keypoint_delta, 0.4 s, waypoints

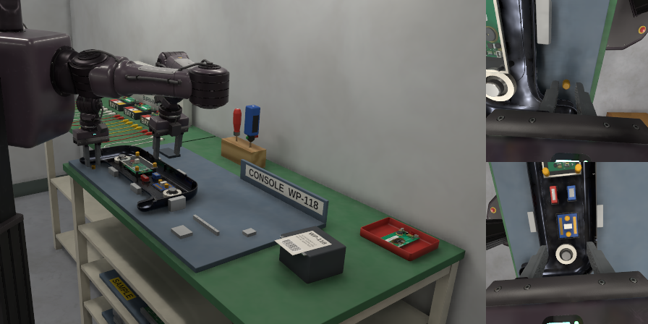R -213 520 1486, -10 98 14, 80 0 60, 62. L -494 624 1655, 0 100 0, -80 0 -60, 26. Base. Camera 664, 1 34 94, 100 -4 0

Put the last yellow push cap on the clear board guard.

R500500500 L501510500501500500501499500 B500500500
